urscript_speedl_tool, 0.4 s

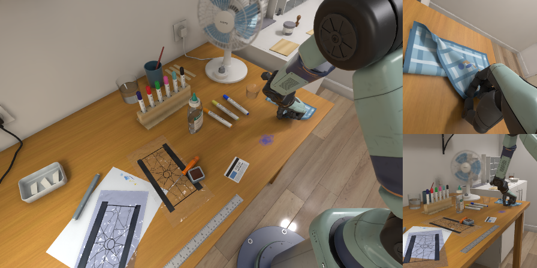R 334 623 564, -1 100 0, 94 0 35, 0, tips 18 35 106, 21 49 107, 6 43 71, -10 40 63, -21 40 56. Camera 619, -1 79 61, 100 1 0

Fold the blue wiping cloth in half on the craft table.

speedl(in_tool([0.002, 0.091, -0.100, 0.50, -0.01, 0.00]), a=5)
rq_move(254)
set_thumb([-0.002, 0.002, -0.002])
set_index([0.000, -0.004, 0.000])
set_middle([0.000, 0.000, -0.010])
set_ring([0.000, 0.002, -0.009])
set_little([-0.001, 0.000, -0.004])
